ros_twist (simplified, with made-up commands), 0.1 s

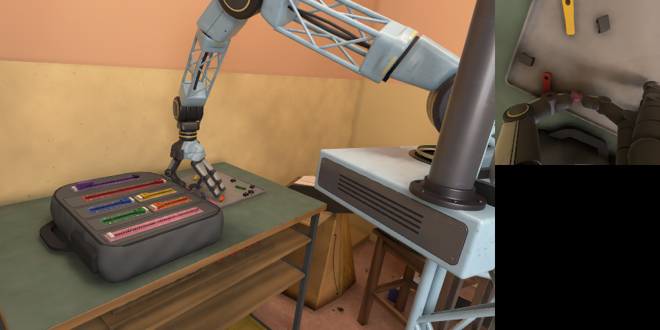R 743 316 735, -2 -3 -100, -63 -78 4, 14, tips 0 -20 158, 30 117 163, 0 16 160, -30 118 163. Base. Camera -307 629 1184, 85 -44 -30, -43 -90 9

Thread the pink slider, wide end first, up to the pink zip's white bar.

twist: {linear: {x: 0.019, y: -0.041, z: 0.019}, angular: {x: 0.00, y: 0.00, z: 0.00}}
gripper: {position: 0.000}
thumb: {thumb_x: 0.000, thumb_y: 0.000, thumb_z: 0.000}
index: {index_x: 0.000, index_y: 0.017, index_z: -0.011}
middle: {middle_x: 0.000, middle_y: 0.000, middle_z: 0.000}
ring: {ring_x: 0.000, ring_y: 0.019, ring_z: -0.013}
cmd_vel: {linear: {x: 0.000, y: 0.000}, angular: {z: 0.00}}
